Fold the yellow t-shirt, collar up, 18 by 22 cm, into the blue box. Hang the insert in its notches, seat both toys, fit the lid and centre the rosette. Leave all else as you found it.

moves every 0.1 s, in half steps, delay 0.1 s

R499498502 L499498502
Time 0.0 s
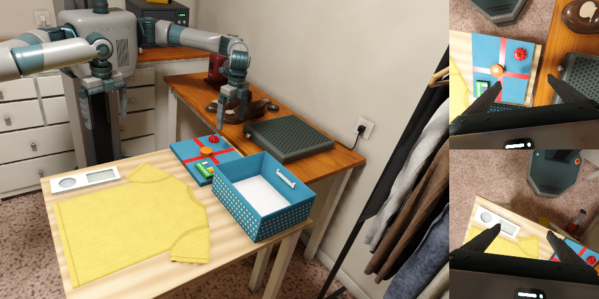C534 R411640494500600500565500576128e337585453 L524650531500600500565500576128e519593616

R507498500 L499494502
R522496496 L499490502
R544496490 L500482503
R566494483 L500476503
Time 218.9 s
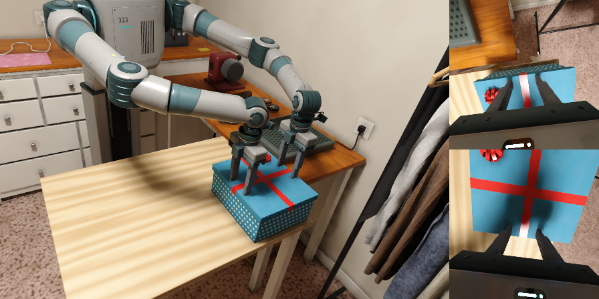C534 R531655438500600500552500415066e446578441 L574655464500600500552500415062e547576545

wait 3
R497506500 L499504502
R496502502 L499500502500500500503
R496496502 L499494502
R496490502 L498486503e498488499
R493482503 L496478502
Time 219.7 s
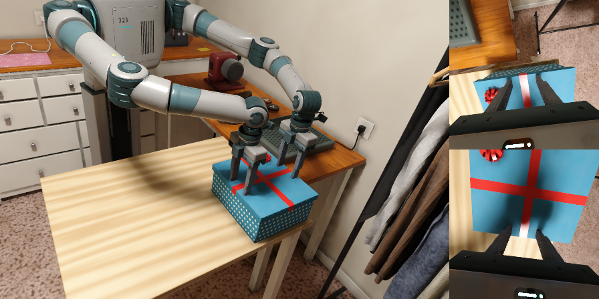C534 R531655438500600500552500415066e446577441 L574655464500600500552500415065e546576545

R493474503500500500503 L495470504
R490468503 L494468505
R488468503500500500506 L494466505500498500503
R485468504 L493470507
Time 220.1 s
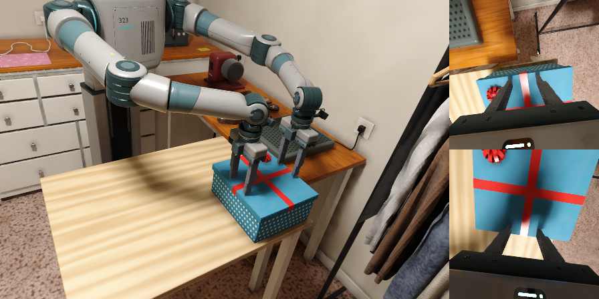C534 R530652438500600500552500415069e445576439 L574651465500600500552500415065e548573546

R479468505500500500503 L489472509
R467468508 L481474516
R452468512 L471474524
R437470516 L462476532
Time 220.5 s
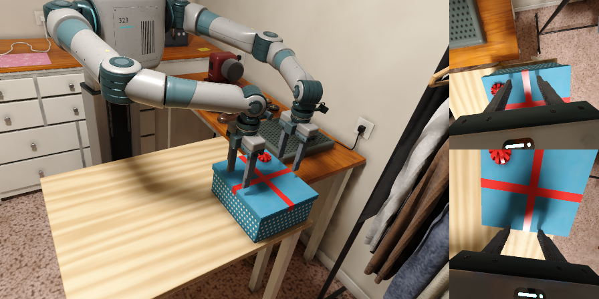C534 R527646439500600500553500415075e442573436 L572647466500600500553500415068e549571548

R426472521500500500505 L457480536
R418476522 L456484537
R414480524502500501504 L457490536e517494532
R408484525 L461494534
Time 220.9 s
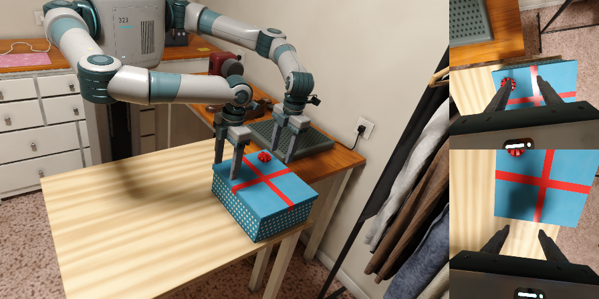C534 R516642442501600499553499415080e431570429 L566643471500600500553500415068e554569556

R400488530502500501503 L462500532
R392490534 L464506530
R388492536502500501504 L465510529
R394494535 L472514522
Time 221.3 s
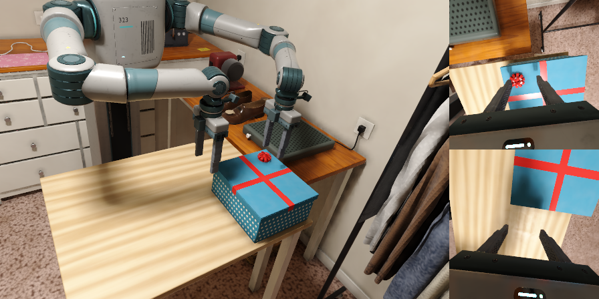C534 R500640446501600499553499415087e418570422 L560643476500600500553500415068e557569562

R402496534502500501503 L480516518
R416498528 L489518512
R427500527 L494518505
R437502524 L496520502
